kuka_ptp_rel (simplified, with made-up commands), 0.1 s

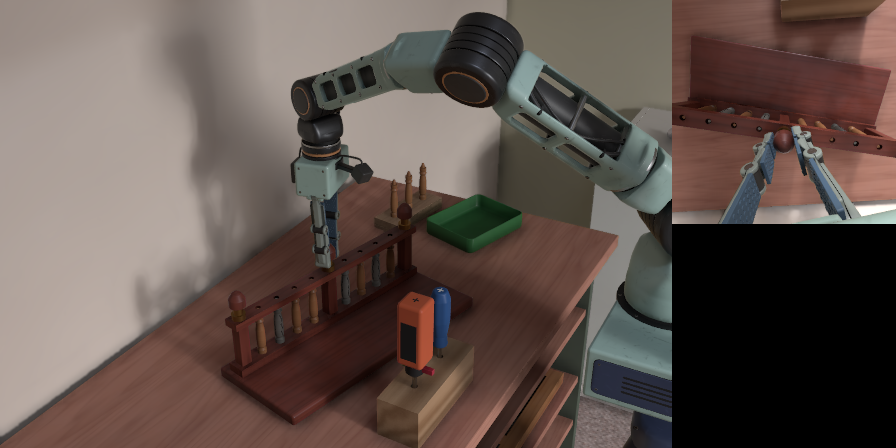R joints -34 49 -48 85 39 64 148, 588 40 161, -1 1 -100, -18 98 1, 26. Torso joints 429. Base. Camera -139 1143 938, 47 -74 -48, -85 -52 -4

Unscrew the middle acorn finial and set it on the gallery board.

PTP_REL {A1 1.21, A2 -0.87, A3 2.32, A4 -0.06, A5 -2.07, A6 -0.81, A7 -9.36}
GRIP(17.2)
